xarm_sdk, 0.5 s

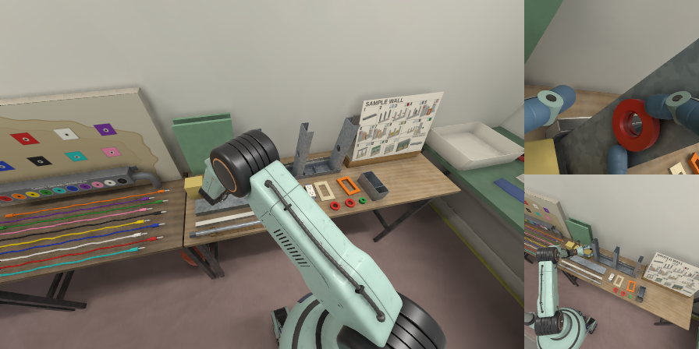R 630 130 148, 73 -63 -27, -59 -78 22, 60, tips 0 -41 147, 28 22 145, -29 23 145. Base. Head -12 50. Camera 45 194 759, 63 -13 -77, -21 -98 0
arm.set_servo_cartesian([630.1, 130.5, 148.3, 141.0, -70.0, 0.2])
arm.set_gripper_position(358)
arm.move_thumb(0.0, -40.8, 146.6)
arm.move_index(28.2, 22.4, 144.7)
arm.move_middle(-29.0, 22.7, 144.7)
base.move(0.0, 0.0, 0.0)
head.move(-11.9, 50.1)

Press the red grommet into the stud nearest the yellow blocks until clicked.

arm.set_servo_cartesian([577.9, 127.2, 155.1, 205.4, -71.5, -58.4])
arm.set_gripper_position(398)
arm.move_thumb(0.0, -41.1, 146.6)
arm.move_index(35.5, 21.3, 146.7)
arm.move_middle(-35.7, 21.0, 146.8)
